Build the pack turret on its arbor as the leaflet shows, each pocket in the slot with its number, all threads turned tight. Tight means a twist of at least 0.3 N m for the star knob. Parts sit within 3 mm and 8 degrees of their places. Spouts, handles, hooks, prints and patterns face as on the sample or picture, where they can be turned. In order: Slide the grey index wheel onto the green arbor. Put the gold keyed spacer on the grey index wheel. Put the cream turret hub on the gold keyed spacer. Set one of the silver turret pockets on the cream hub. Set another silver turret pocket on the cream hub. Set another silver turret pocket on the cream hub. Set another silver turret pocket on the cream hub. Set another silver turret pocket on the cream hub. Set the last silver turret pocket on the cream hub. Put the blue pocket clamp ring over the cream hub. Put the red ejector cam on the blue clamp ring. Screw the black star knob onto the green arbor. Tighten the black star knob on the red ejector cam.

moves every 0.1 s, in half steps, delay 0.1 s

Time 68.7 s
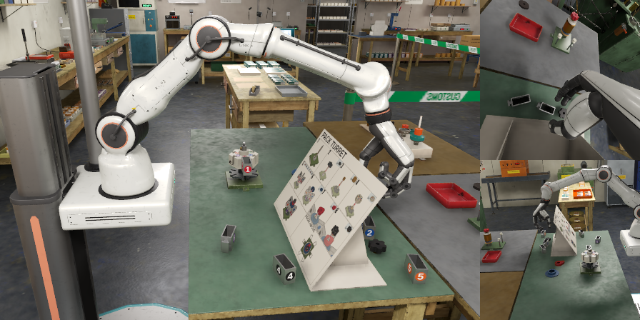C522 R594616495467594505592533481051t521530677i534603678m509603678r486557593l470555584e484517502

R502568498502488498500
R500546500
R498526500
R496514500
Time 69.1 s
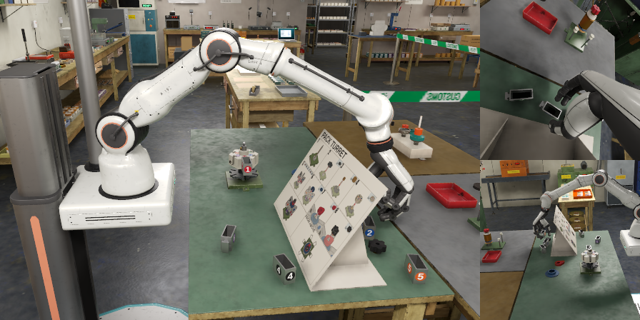C522 R595631494466594503594534492051t521530677i534603678m509603678r486557593l470555584e489523500

R498506502
hold
R498498500
hold
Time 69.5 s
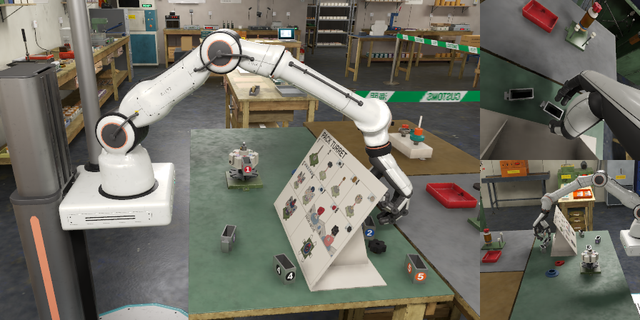C522 R595634494467594503594533491051t521530677i534603678m509603678r486557593l470555584e489524500

R498498500
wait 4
R498498502
hold
hold
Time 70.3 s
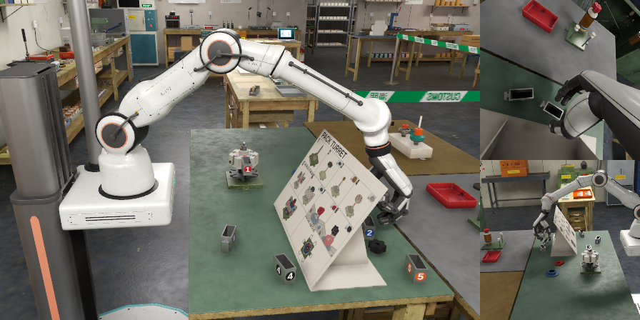C522 R595634494467594503594533491051t521530677i534603678m509603678r486557593l470555584e489524501

hold
R496508500t500505500i500496500m500495500
R496518500
R496528500500502500500i500496500m500495500
R498530500i500499500m500499500
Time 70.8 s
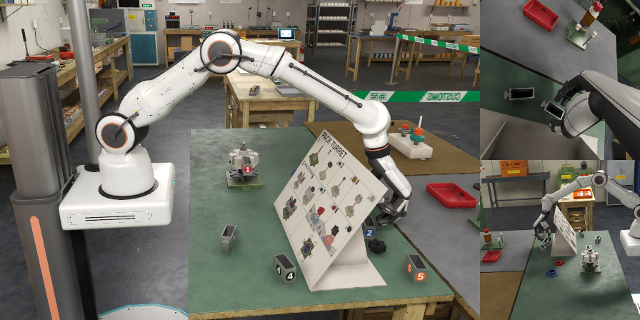C522 R595635494467594503594533491046t521533677i534601678m509600678r486557593l470555584e489524501

R498528502t501511498i499495499m499495498r500500497l500500498
R498522502t500501500i500499500m500499500r500500501l500500501
R498514500t501508498i500496499m500495499r500500498l500500499
R498506500t500496501i501501501m500502501r500500502l500500501
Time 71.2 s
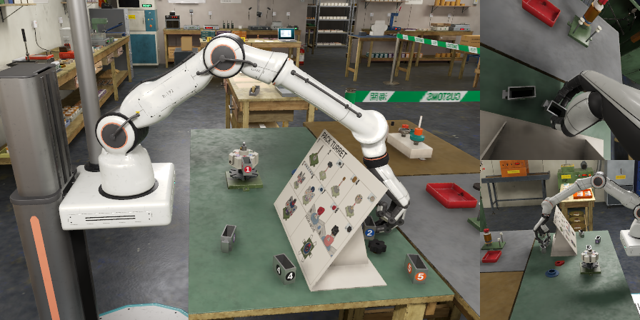C522 R595642494467594503594533491034t522540676i533596677m509595677r486557592l470555583e491527500

R498502500
Rt499495501i500501501
hold
Rt500499500
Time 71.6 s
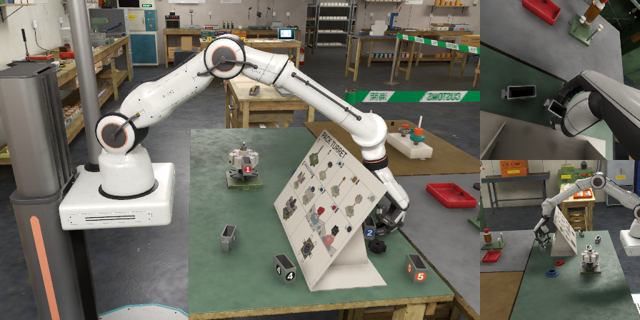C522 R595644494467594503594533491038t521537676i534596678m509597678r486557594l469555584e491527500

Rt500503500i500497500m500498500
Rt500505500i500494500m500496500
R498500500m500496500
Rt500504500i500494500m500496500
Rt500499500i500499499m500496500
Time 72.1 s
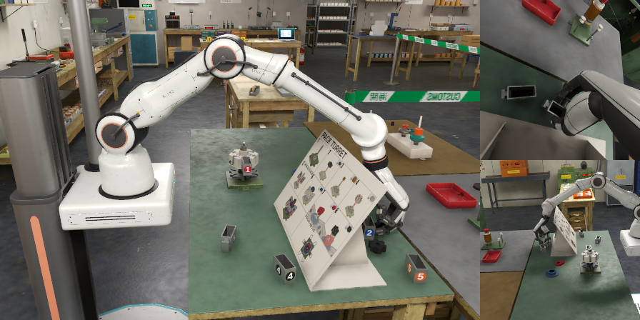C522 R595644494467594503594533491031t521540677i534592678m509593678r486557594l469555584e491527500

Rm500496500
Rt501507498i499495498m500498499r500500499
Rt502523494i498488497m500493497r500501496l501501497
Rt503536488i497482495m499487494r500500496l501501496
